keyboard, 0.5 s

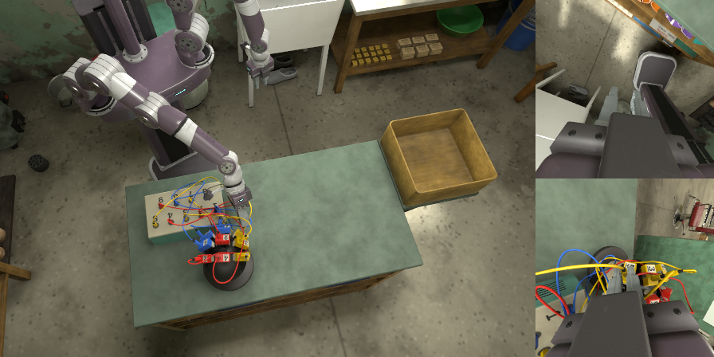R -73 1235 393, 21 76 -61, 34 -64 -68, 11. L -23 1196 947, -1 100 0, -85 -1 -52, 26. Base. Camera 1446, 1 91 41, 100 -1 0

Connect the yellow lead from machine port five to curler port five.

R> a4 f3 s5 x11
